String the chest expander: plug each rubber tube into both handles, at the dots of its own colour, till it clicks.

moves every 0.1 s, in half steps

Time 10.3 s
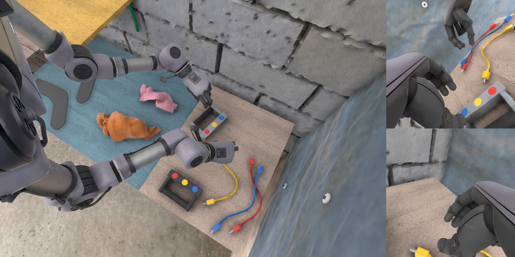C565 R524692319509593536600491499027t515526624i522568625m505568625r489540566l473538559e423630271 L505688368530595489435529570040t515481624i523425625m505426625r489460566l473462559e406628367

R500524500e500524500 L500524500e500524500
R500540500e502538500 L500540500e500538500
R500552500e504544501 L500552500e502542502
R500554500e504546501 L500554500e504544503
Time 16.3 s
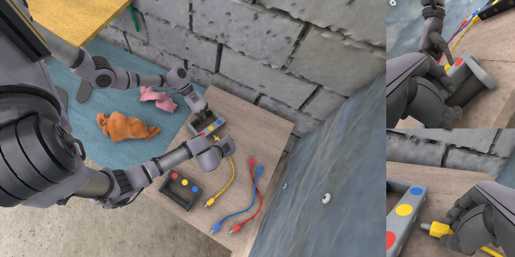C565 R525721335490593535588491547012t514532625i522560626m505558625r488542558l472539553e439654273 L503720365529594483449530580020t516469623i522433625m505436624r488457556l472460551e413647373

R500496524498490498500t502513496i499492497m500495498l500499502
R494496523t503522493i499488496m500492497l500500501
R487500514500500502500t504527490i499485495m500489495r500501499l500500499
R486500510502504502500r500501498 L495526493
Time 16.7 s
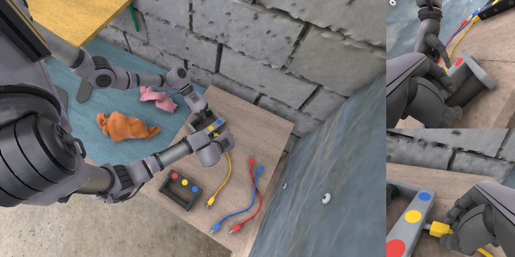C565 R524720339489593534586491550011t514533625i522560626m505557625r488542559l473539554e439654277 L503720365529594483449530580020t516469623i522434625m505436624r488457556l472460551e413647373

R486502512504506503500r500501497l500501498 L497526491
R484504513504508503500t504529488i499484494m500488494l500501498 L497526491
R482504511503510505500t505533486i499482493m500487494 L500526490
R482504511505510505500t506535484i498481492m500485493 L500526488
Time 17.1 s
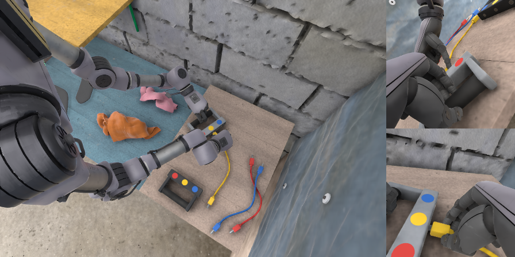C565 R523720341490592537589492545010t513533624i522559626m505558625r488543556l472540551e436654279 L503720365528594483449530580020t516471623i522435625m505437623r488457556l472460551e413647373

R479504517505508505500m500485492 L500526488
R476504520t507535484i498480492m500484492
R479504517
R479504517
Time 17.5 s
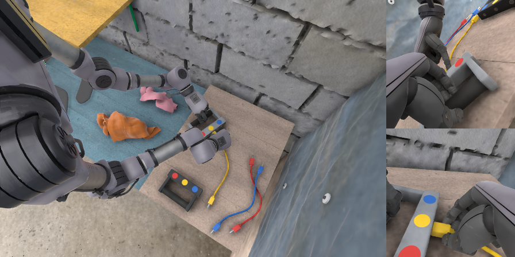C565 R522720342491592538590491542010t511535624i522560626m505559625r488543556l472540551e434653280 L504720364528595484448529581020t516473623i522437624m505439623r488457556l472460551e413647373

R486504512502496502500 L497526493
R495502505498488500500 L494526497
R502500498496484499500 L492526499
R505500497496488499500 L492526499
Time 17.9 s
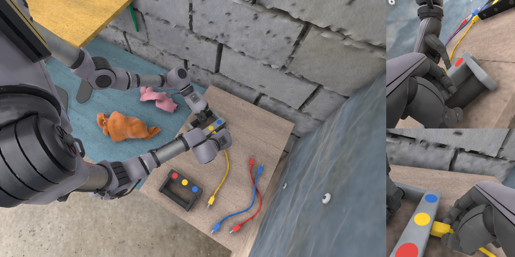C565 R522720342489593535587491549010t513534624i522560626m505558625r488543556l472540551e436654280 L503720365529594483449530580020t516471623i522435625m505437624r488457556l472460551e413647373

R505500495 L492526499
Rt505529488i499482493m500487494r500501499
hold
Rt505533486i498480493m500485493
Rt506536483i498479491m500483491
Rt505533485i498481492m500485492r500499501 L492522497t501484496i499510498m500508498
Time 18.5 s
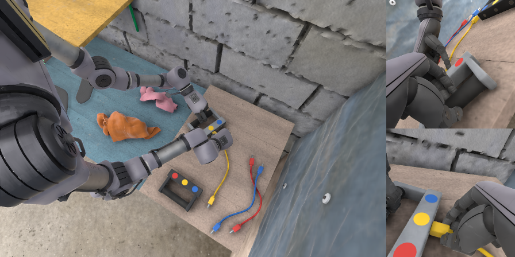C565 R522720342489593535586492550010t513533625i521559626m505557625r488543556l472540551e437654279 L503720365529594483449530580020t516470623i522434625m505437624r488457556l472460551e413647373

R501500496t504521492i499489495m500493496r500498504l500499503 L492516497t499500500i500501500m500501500
R501492494t502506498i500498498m500500499r500499507l500499504 L494510497t500501500i500499500m500499500
R506476491t502497499i500504499m500506500r500498509l501497506 L494506497
R518458477500506498500t501493499i501508499m500510500r500498507l501498506 L494504497t500501500m500499500
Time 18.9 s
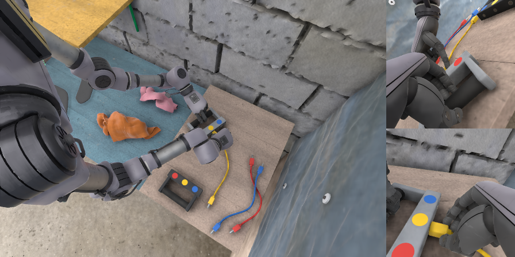C565 R523717341489593534586492550014t515531624i522562625m505560625r489541564l473538556e437654279 L503720365528595483449529581024t516472623i522432625m505435624r488457556l472460551e412647372

R535444459500516498500t501492499i501509499m500511500l500499504 L496504497i500500499
R548450443500528500500t500494500i501506500m500506500 L498494498t500504500i500497500m500496500
R558466435500536500500t500498500i500502500 L498480500t500505500i500496500m500496500
R563482429500540500500i500499501l500500501 L496472499498500500500t500491499i500506499m500503500r500503509l501502508
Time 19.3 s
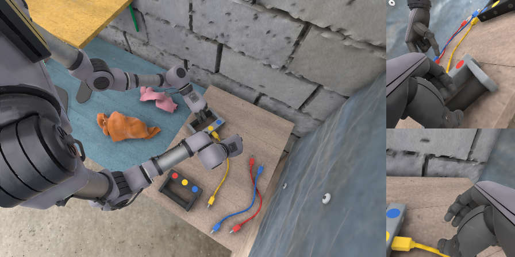C565 R533708329497593536595491531029t515525624i522569625m505569625r489540566l473538559e438654272 L502717364528595484448529581031t515476623i523429625m505431624r488457556l472460551e411648371

R561494429500540500500m500499500 L492476497494500501500t502477494i499514497m500511497r500503507l501502506
R562502431500542500500 L481490493488498502500t500502501i500501500m500498501r500502509l501502508
R560510431500542500500 L466500486477496502500t499507502i500498501m500498502
R560516433500542500500 L460504485473494504500t499509504i500498502m500499503l500500502
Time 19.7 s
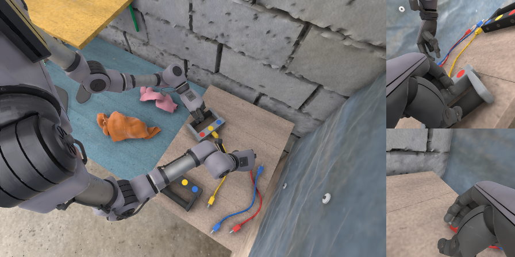C565 R546709315507593536600492503027t515525624i522568626m505568625r489540566l473537560e443654266 L497715362527593474447537576023t515471624i522434625m505433625r489460566l473463560e407649370

R562522431500542500500 L466506486477496504500t500495499i500503499m500503499r500500499
R555524440500536500500 L483504491488498502500t502479494i499510497m500510496r500500497l500500498
R540522456498526500500 L494502497t500499500i500500501m500501500r500501500l500500501
R523516473498516500500 Lt500494499i500503500m500504500r500500499l500500499
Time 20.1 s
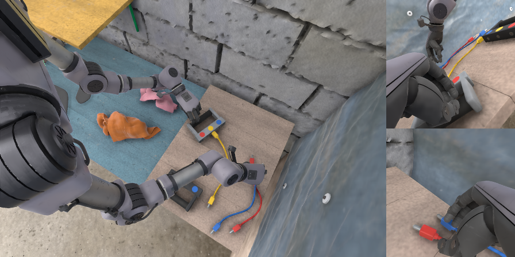C565 R556713304514593534598492481027t515525624i522568626m505568625r489540566l473537560e450653263 L494716360526591467445542572007t516461622i522439625m505440624r489460565l473463559e404650370

Lt499510503i500496501m500497502r500500502l500500501
R503504496 Li500499500m500498501
hold
Li500499501
hold
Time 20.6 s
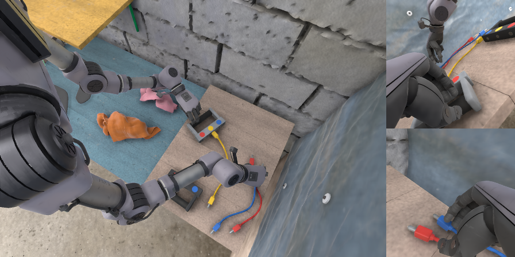C565 R557713303515593533597492479027t515525624i522568626m505568625r489540566l473537560e451653263 L494716360526591467445542572017t515469624i522437626m505437625r489460566l473462560e404650370

R500500502
R499502504
hold
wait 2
R501506504 L498508498500498500500t500499500i500503499m500501500
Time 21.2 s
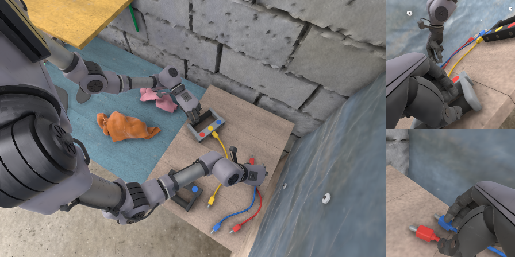C565 R557714303515593533597492479027t515525624i522568626m505568625r489540566l473537560e451653264 L494716360526591467445542572017t515469624i522437626m505437625r489460566l473462560e404650370

R502514511 L497518495t500496500i499505499m500505500
R503526517 L495524495500498500500i500505500
R505532521 L498522500500498500500m500501500
R502536523 L494522501i500500499m500503499
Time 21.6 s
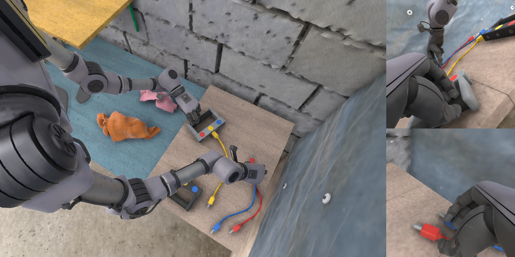C565 R558718306515593533597492479027t515525624i522568626m505568625r489540566l473537560e453653268 L494718359527590466444544571012t515465624i522440626m505438626r489460566l473462560e405650370

R502534523i500497500m500499501 L494522501t500495499i500502499m500505498r500500498l500500499
R502524512t500504501i499494500m500496501 Ll500500498
R497518504t500507501i499494500m500499502 Lt500497499r500500497
Rt500510501i499494500m500499502 Ll500499498
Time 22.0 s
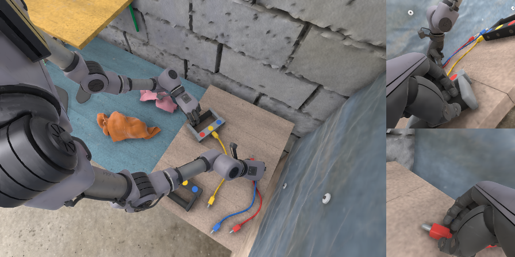C565 R559721309517593533597490479019t515528625i522563626m505561624r489540566l473537560e455652271 L494718360528590466444544571012t515464624i522439625m505436626r489460564l473462558e405650371

Rt500505500i500495500m500498502
Rt500501499i500498499m500498501
Rt501508497i500494498m500501500
R490518498501500504500t502520494i499490497m500499499r500500498l500500498
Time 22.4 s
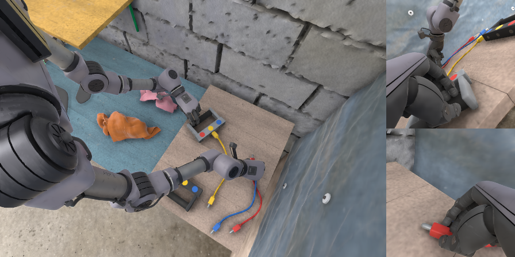C565 R559721310517593533597490479013t515531625i522560625m505557624r489540566l473537560e455653271 L494718360528590465444544570012t515464624i522438625m505436626r489460563l473462557e405650371

R492516497t503529490i499487496m500496498r500500497
Rt503529489i499486495m500494497l500500497
Rt503525490r500500497
Rt503522492i499487495m500494497r500500497l500500498
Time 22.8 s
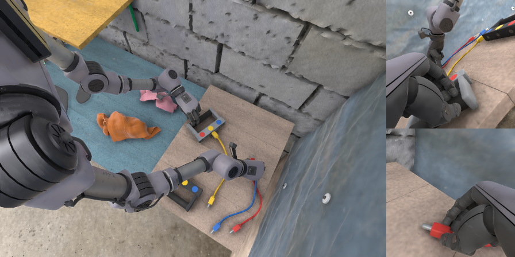C565 R559721310517593533597489479010t514534624i522561626m505559624r489540563l473537557e455653271 L494718360528590465444544570012t515464624i522439625m505436626r489460563l473462557e405650371

Rt503519493i499488496m500495497l500500498
Rt503518494i499489496m500495498r500500497l500500498
R492510497t503517494m500496498l500500498
R492500497r500501497l500501498
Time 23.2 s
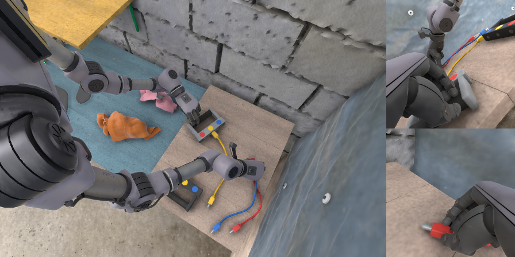C565 R559721309517593533597490479011t514534624i522561626m505559624r489540559l473537555e455653271 L494718360528590465444544570012t515464624i522438625m505436626r489460563l473462557e405650371

R488486500501496504500l500501498
R483470503502492502500t504516495m500494498r500501498l500501498
R470468511500484500500t504511497i499491497m500496498r500501498l500501498
R452482520500474500500
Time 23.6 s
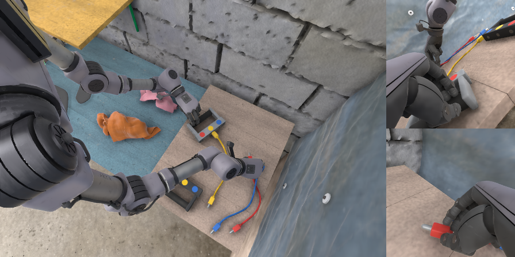C565 R554716311513593534599491487011t514534624i522561626m505559624r488541556l473539552e451653269 L494718360528590465444544570012t515464624i522438625m505436626r489460563l473462557e405650371

R437494526500466500500r500501499l500501499
R433498527500462500500r500502499l500501499
R430500529502462500500t502513496i499490497
R430498529502462500500t503515495i499489496r500501500
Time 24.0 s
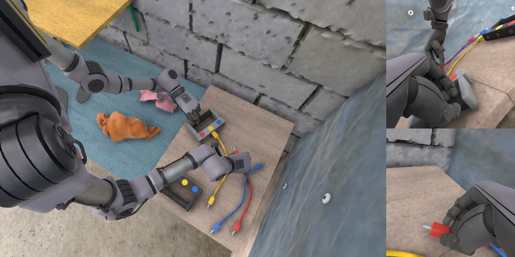C565 R540715317504593537599490513010t514534624i522562626m505558623r488543555l472540551e442654266 L494718360528590466444544570012t515464624i522438625m505436626r489460563l473462557e405650371

R430498529500460500500t503517494i499488496m500497499
R432498529500462500500
R432500529502462500500
R432502529502462500500i499487496
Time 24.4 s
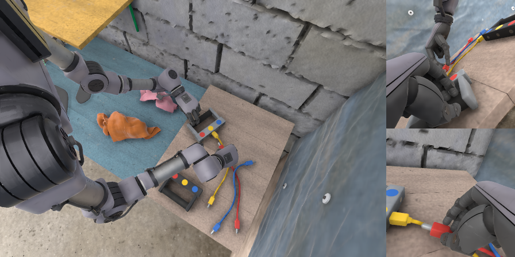C565 R526715323495593537592490538010t514535624i522562626m505558623r488543556l472540551e435654264 L494718360528590466444544570012t515464624i522438625m505436626r489460563l473462557e405650371

R438508528500466500500
R444518529500474500500
R462522522500484500500
R480520513t503510497i499489496m500499499
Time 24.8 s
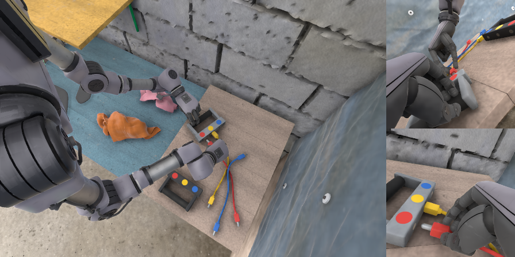C565 R516718329490593535584489553010t515535624i522562626m505558623r488543556l472540551e431653266 L494718360528590466444544570012t515464624i522438625m505436626r489460563l473462557e405650371

R493512507m500499500
R495506503502498502500
R500502500
R500502498500500500500
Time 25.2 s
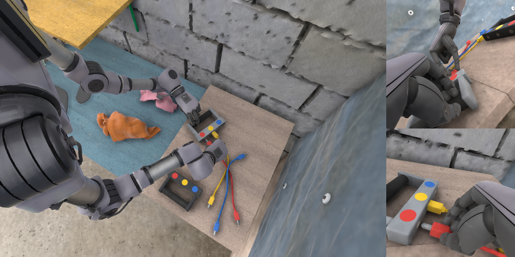C565 R516719329488593536584490553010t515534624i522562626m505558624r488543556l472540551e431654267 L494718360528590466444544570012t515464624i522438625m505436626r489460563l473462557e405650371

hold
R498500500
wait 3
R498500498
hold
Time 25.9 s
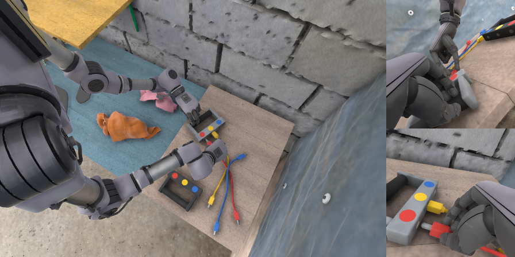C565 R516719329489593536584490553010t515534624i522562626m505558624r488543556l472540551e431654267 L494718360528590466444544570012t515464624i522438625m505436626r489460563l473462557e405650371

hold
hold
R496500501498498500500 L494520499
R491498503498494500500t502513496i499488496m500498499 L494522499
R489498506t503521492i499485494m500494497l500500501
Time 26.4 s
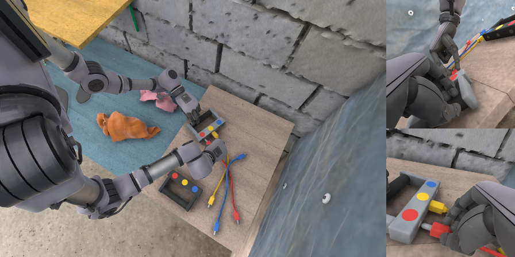C565 R515719330488593535583490555010t515535624i522562626m505558624r488543556l472540551e431653267 L494718360528590465445544570012t515464624i522438625m505436626r489460563l473462557e405650371

R488500510t503523491i499484494m500493497
R485500514500502500500i499483494
R483502515502504502500t501513495i500495499m500496499 L496522497
R477506518505508505500t500504499i500499500m500501500r500499501 L497522495
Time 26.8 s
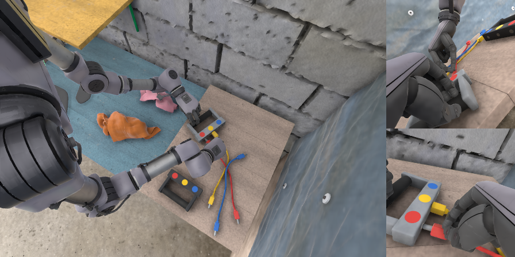C565 R514718330490593534583489554000t516547620i521553623m505554622r488543556l472540552e429653269 L494718359528590465445544570012t515465624i522439625m505437626r489460563l473462557e405650371

R474510522507510505500t500498502i500501501m500503502r500499503l500499501 L497522495
R470512523507510507500t500495502i500501500m500504502r500498504l500499503 L497522493
R465514525507508509500r500499504 L498522489
R465514529507506509500t500498500i500498499m500502503r500499503l500499503 Lm500503499
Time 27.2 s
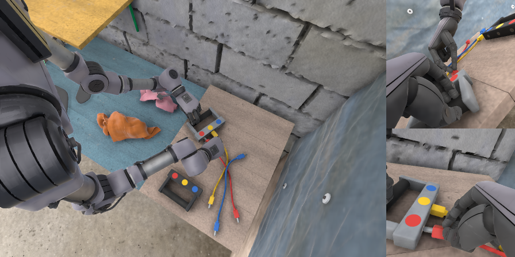C565 R513717332491592538587489548000t516543622i521555624m505555619r488541560l473539554e426653270 L494718360527590467444543571013t515469624i521443624m505440625r489460563l473462557e405650371

R464516530r500499503 L498524488
R466518531505502507500t500501500i500499500l500499502
R471520528503500507500 L496524487
R487516516500492502500 L494524487
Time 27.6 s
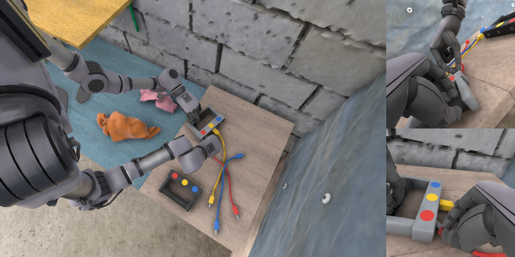C565 R509718336490591539588490547000t515541623i521553624m505552620r489540562l473538556e423653272 L494718361527591468444542571014t515468624i522440625m505439625r489460563l473462557e405650370

R513504496495484495500t500503499 L491522490
R515506482492484497500t500504499i500500501m500505504 L491522490
R511504484494490499500t500505499i500498500r500500499l500500499 L489522492
R504504490498496500500t500506498m500502502
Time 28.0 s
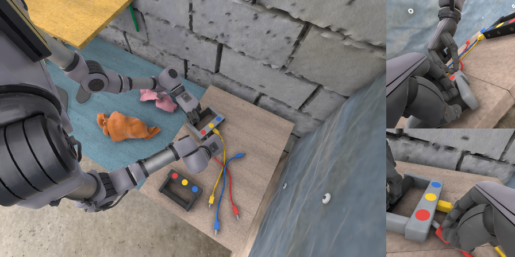C565 R512718334489593535583490555000t516541623i521554625m505554622r489540562l473538556e427653271 L494718361528590467444543571013t515466624i522439625m505437626r489460563l473462557e405650371

Rt501507497
R499506496t501508497i500497499m500501501r500501499
Rt501508496i500496498m500500501l500501499
R497506493t501508497m500499500 L492520488t500496499i500503499m500504499
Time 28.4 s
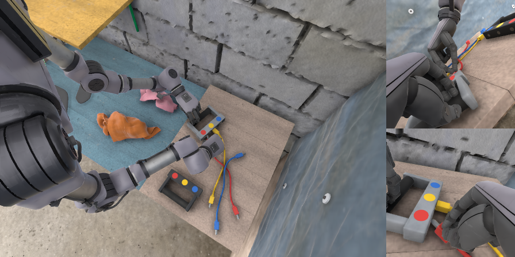C565 R512718334489593535583489555000t516543622i521553624m505555622r488541561l473538555e427653271 L494718361528590467444543571013t515466624i522438625m505437626r489460563l473462557e405650371

R497496491500502502500t500502498i500501499m500503501r500500501l500500501 L492516488t500499500i500501500m500501500
R498484489500506502500t499497501i500503501m500503502r500499503l500499503 L492512488t500501500i500499500m500499500
R503476484500516502500t499488502i501509501m500508502r500499505l500499504 L492504488
R506476479500524502500t499484503i501512501m500510502 L493496491
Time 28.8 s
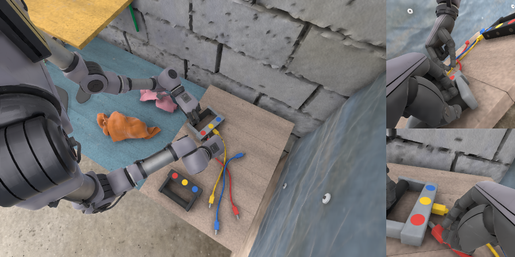C565 R513715332490593535585490551003t515540623i521557625m505559624r489540564l473538558e426653270 L494718360527590467444543571015t515466624i522437625m505436626r489460563l473462557e404650370

R508484475500528502500t500484501i501513500m500511501l500500502 L494490497500498502500
R510494479500526502500t500490501 L499486504500494500500
R506500487500518502500i500504500 L500488510500490500500t500501500r500500501l500500501
R503502494500510502500 L500494510500488500500m500501500r500500502l500501502
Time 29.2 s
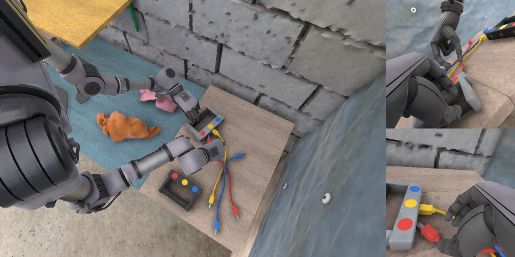C565 R515713328495593537593492535030t515524625i523570625m505569625r489540566l473538560e422652270 L493716361528591468440542568016t515467624i522437625m505436626r489460563l473462557e402651369

L499498506t500502501r500500503
R502502500
Ll500500501
hold
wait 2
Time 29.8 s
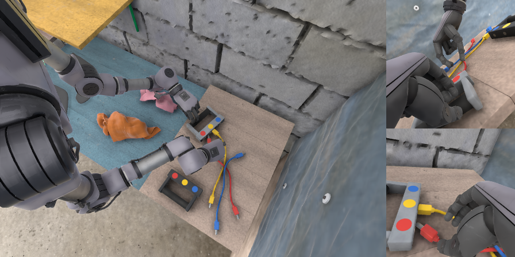C565 R515713328495593537594492534030t515524625i523570625m505569625r489540566l473538560e422652271 L493715361529591469439542567017t515469625i522437625m505437626r489460566l473462559e400651368

R497508504 L499508496500498500500t500496500i500503500m500504500
R497518508500502500500 L495518491t500495500i500505500m500506500
R493532515500504500500 L495524491500498500500
R493540519500504500500t500504499m500499500 L497524495t500493498i500503499m500504498
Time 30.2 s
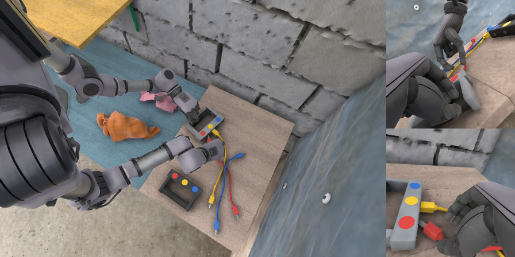C565 R514718330495593537594492533030t515524625i523570625m505569625r489540566l473538560e422652272 L493717360530590469438543566009t515464625i521442625m505439626r489460566l473462559e400651367

R491538519500504500500t500507499i500496500m500495500 L494526497t500494497r500500498l500500498
R492530513500504500500t500506500i499493500m500492500 L492524499r500500497
R497518508t500506500i499490500m500490500 L492522497l500500497
Rt500503500i500496500m500495500 Lr500500497
